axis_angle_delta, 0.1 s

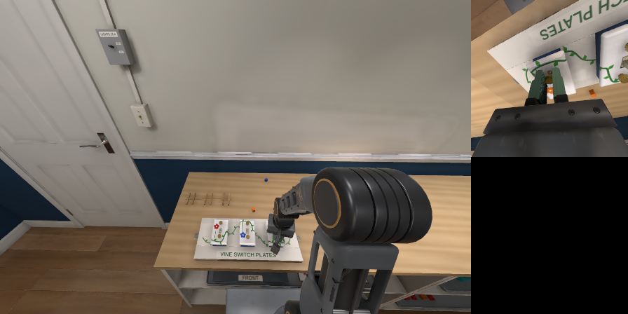R 351 -4 81, 0 0 -100, 24 97 0, 14. Base. Camera 27 167 731, 80 0 -60, 1 -100 0

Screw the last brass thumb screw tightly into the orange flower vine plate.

position: 0.0 0.0 -0.4; gripper: 0.0
base: 0.0 0.0 0.0
